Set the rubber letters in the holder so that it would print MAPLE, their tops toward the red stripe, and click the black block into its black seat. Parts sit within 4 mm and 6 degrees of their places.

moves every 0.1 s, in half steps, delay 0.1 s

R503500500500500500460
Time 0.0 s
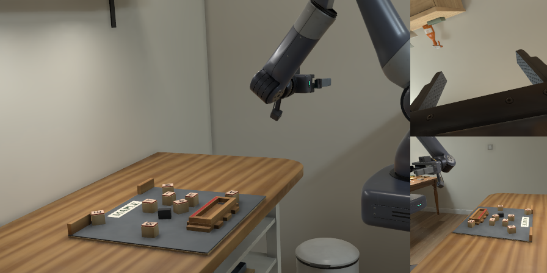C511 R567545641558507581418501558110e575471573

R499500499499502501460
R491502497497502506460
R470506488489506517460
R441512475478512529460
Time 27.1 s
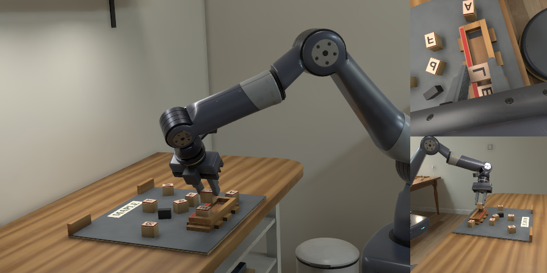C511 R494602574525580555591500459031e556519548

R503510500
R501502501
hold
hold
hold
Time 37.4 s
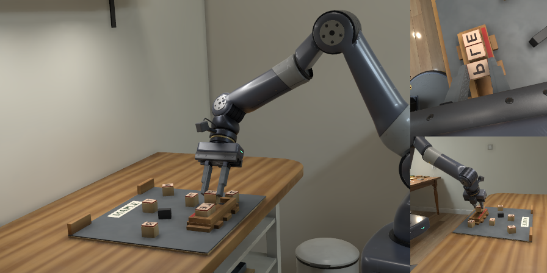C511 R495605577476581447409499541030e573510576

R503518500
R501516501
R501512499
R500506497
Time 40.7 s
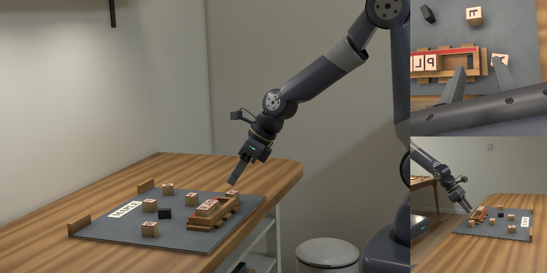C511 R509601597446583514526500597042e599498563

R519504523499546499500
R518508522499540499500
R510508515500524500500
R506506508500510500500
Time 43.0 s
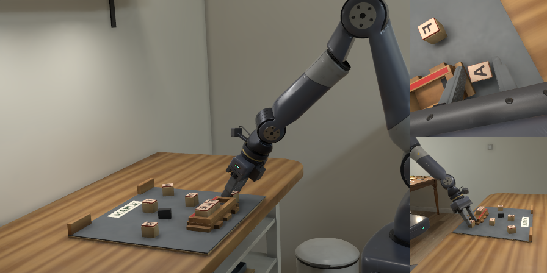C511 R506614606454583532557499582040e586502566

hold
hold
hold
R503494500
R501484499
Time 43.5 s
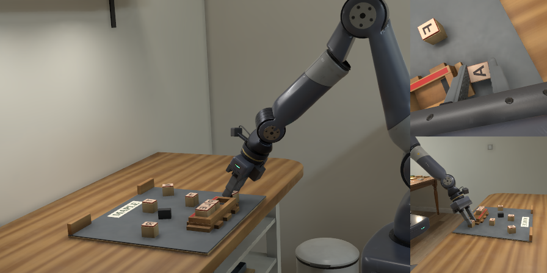C511 R506613606454583532557499582031e586502566

R500464500
R500442500500502500500
R500438494500510500500
R497456489500524500500
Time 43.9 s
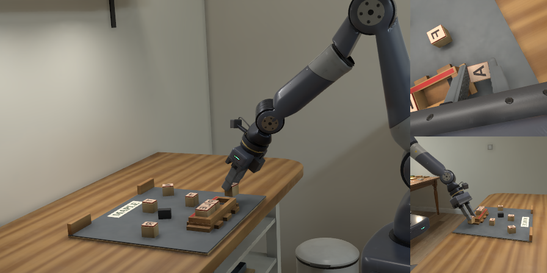C511 R506606606455583532557499582031e591500564

R492478482499540499500
R489490473500554500500
R488496469501566501500
R488498466501572501500
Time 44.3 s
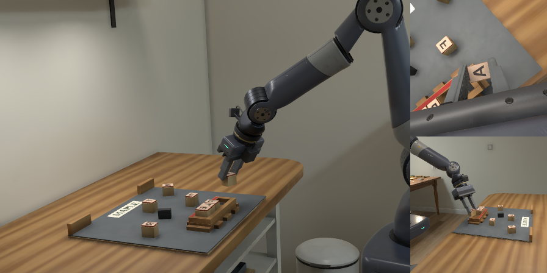C511 R505600602466583543578499563031e591500560

R489500462500574500500
R489500462500572500500
R487500461500572500500
R489500459500572500500
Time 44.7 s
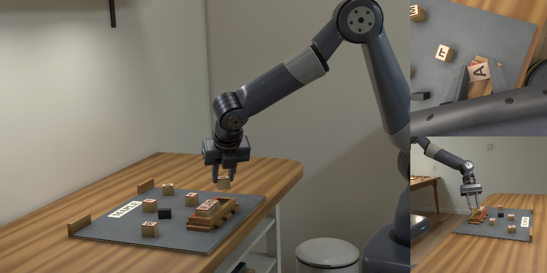C511 R502599594493583555599500513031e577505556

R492500465500564500500
R495502473500550500500
R497506483500534500500
R500514492500516500500
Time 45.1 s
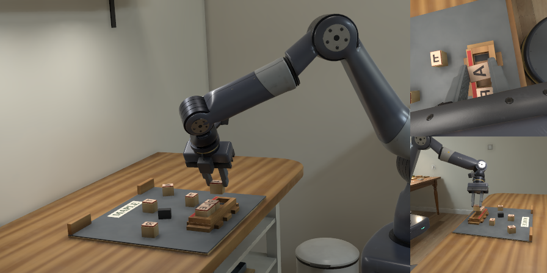C511 R499600586519583552594500465031e564513554

R501518499
R501514501
R503508503
hold
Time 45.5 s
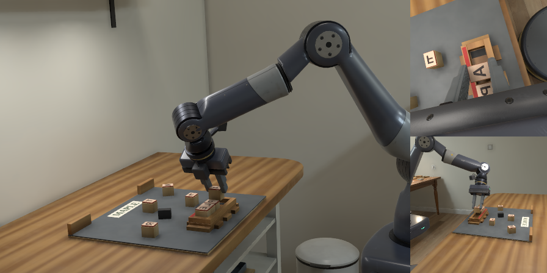C511 R498603585523583551591500459031e560516554

hold
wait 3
R501498499
R498500496499500501500
R497504494
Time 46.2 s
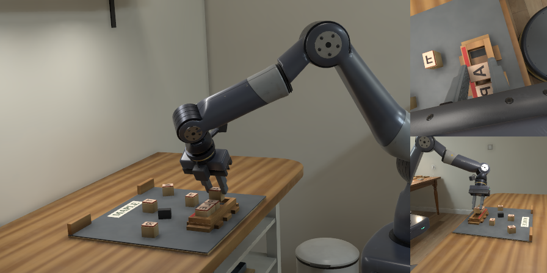C511 R499604585523583551591500459031e560516554

R498508496499500501500
R500512497499500501500
R503516500
R503516500
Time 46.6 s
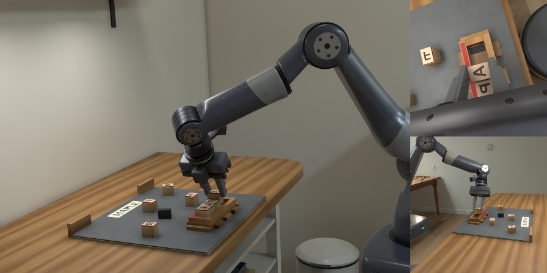C511 R498606584522584550591501459031e560516554

R501512501
R500508500
R500504497
R500500494
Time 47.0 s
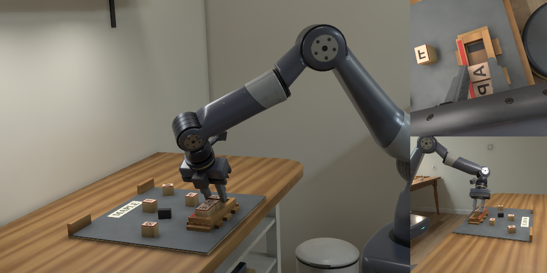C511 R498609584522584550591500459031e558517554

hold
R500498497
hold
hold
R501498499499500501512
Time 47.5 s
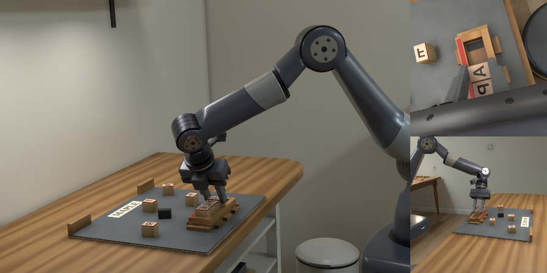C511 R497609583522584550591500459031e558518553

hold
hold
hold
R501494501
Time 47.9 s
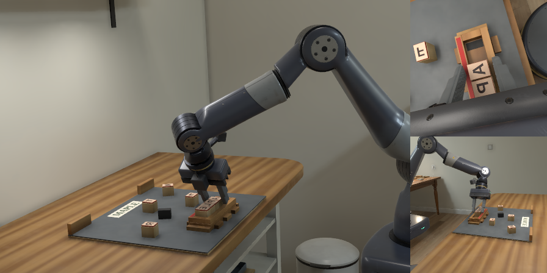C511 R497609583522584550591501459043e558518553

R501484501
R500472503
R497460509500498500500
R485462525500492500500
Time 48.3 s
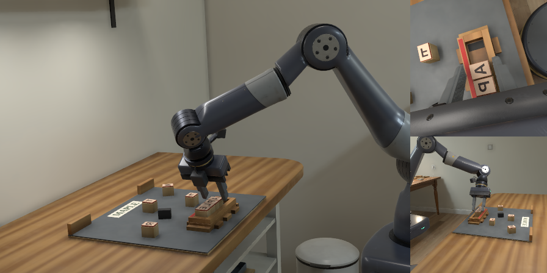C511 R497606583522584550591501459043e559517553

R463478548501484499500
R446494570504476498500
R431500589504468498500
R424500599506464500500
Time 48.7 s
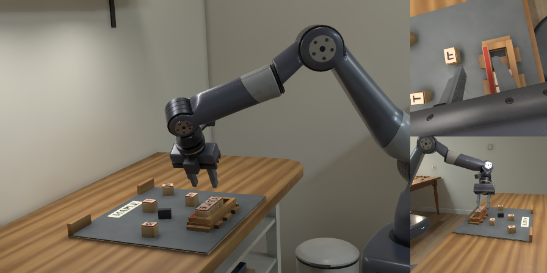C511 R489601593517583553595500469043e557518557

R421498602506464500500
R424500596506466500500
R431504586504470501500
R446506570504476501500
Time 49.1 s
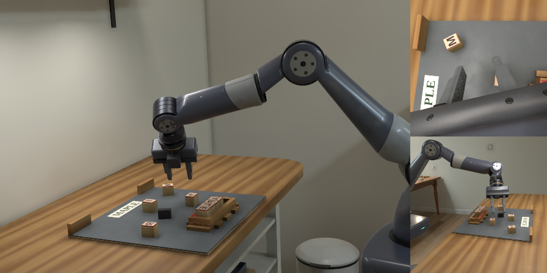C511 R473601614504581559600499495043e550527565

R467510543503484503500
R484510520503490503500
R496504504501496501500
R500502500
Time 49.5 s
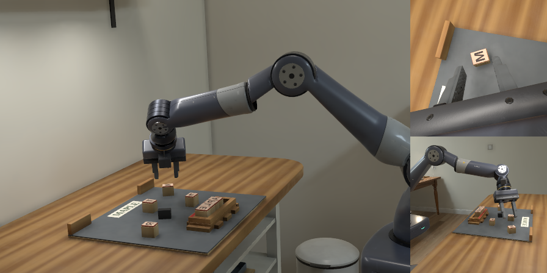C511 R464603625495580560600500508043e546533570

hold
hold
hold
R504500504
R506506508
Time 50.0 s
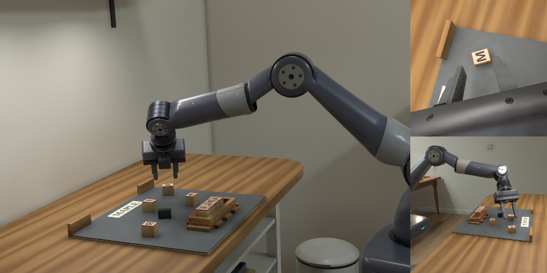C511 R464604625495579561600500508043e546533570

R506518517
R505528527
R502532530
R499532527501500501500
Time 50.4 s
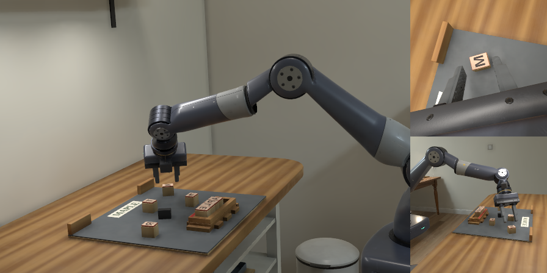C511 R464608628495579560600500508043e545534572

R501522517
R502508510
R503502506
hold
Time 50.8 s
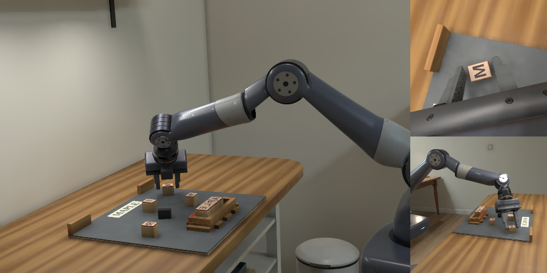C511 R464613633495579561600500508043e544537574

hold
hold
R501498499500500500477
hold
hold
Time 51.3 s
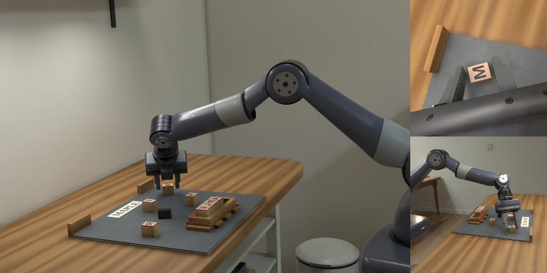C511 R464613633495579561600500508037e544537574

hold
hold
hold
R501492501
R503482500
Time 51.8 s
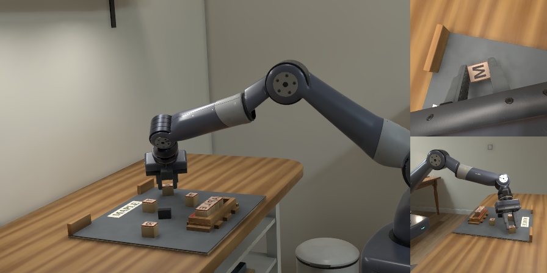C511 R464613633495579561600500508031e544537574

R503462500
R504440498
R514436488500506500500
R532454469500512500500
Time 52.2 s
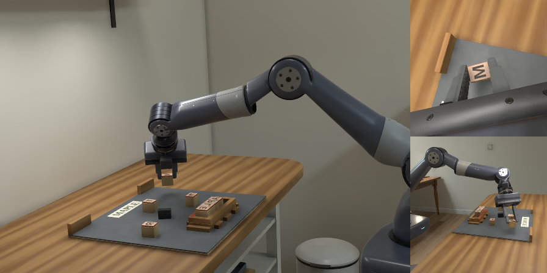C511 R465604632495579561600500508031e546535574

R551474446500518500500
R568488424500526500500
R582496412500532497500
R588498407500534497500
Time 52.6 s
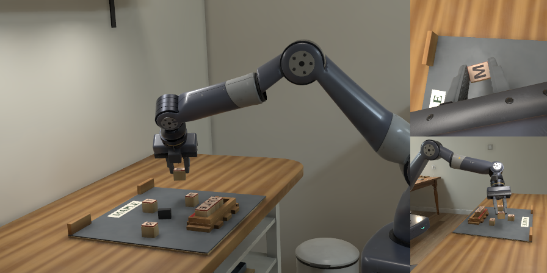C511 R476599619505579561600501492031e551526568

R589498405500536500500
R586498405500534500500
R574500418499530499500
R559504437499524499500
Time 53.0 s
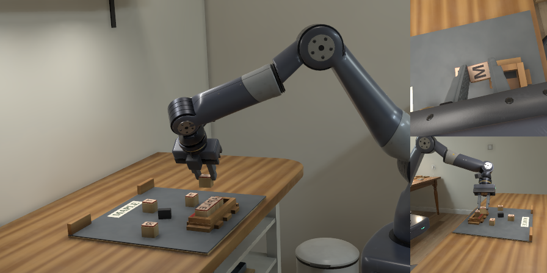C511 R494599598519579558595501468031e559517559

R538510462499514499500
R519518482
R505520494500502500500
R501514499500502500500
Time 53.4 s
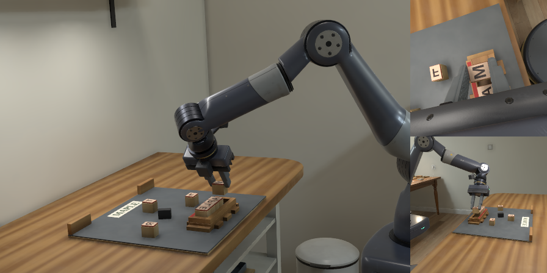C511 R501602591525579556591500459031e561515555

R501508501
hold
hold
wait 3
R501498499499500501500
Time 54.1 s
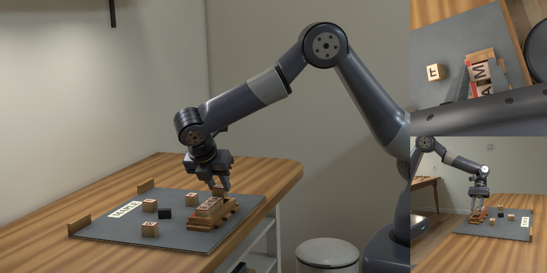C511 R501604591526579556591500459031e560516555

R501500496
R500502494497498503500
R500506494
R500512497499500501500
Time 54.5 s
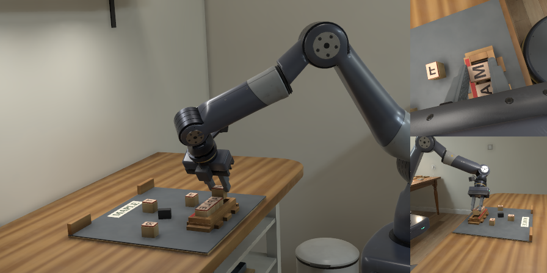C511 R500604590524580555591500459031e560516555

R503518500
R503516503
R501512501
R501508499
